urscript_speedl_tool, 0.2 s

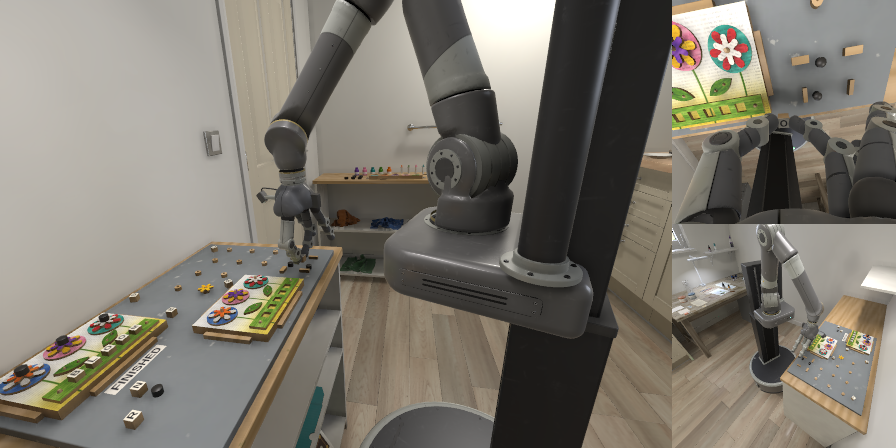R -102 305 699, 1 100 4, 42 -4 90, 12, tips 0 -20 176, 30 114 166, 0 16 178, -30 110 169. Base. Camera 401, -2 32 95, 100 5 0

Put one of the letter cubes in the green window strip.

speedl(in_tool([0.001, -0.066, -0.010, -0.02, 0.09, -1.72]), a=5)
rq_move(255)
set_thumb([0.000, 0.000, 0.000])
set_index([0.000, 0.000, 0.000])
set_middle([0.000, 0.000, 0.000])
set_ring([0.000, 0.000, 0.000])
set_base([0.000, 0.000, 0.00])
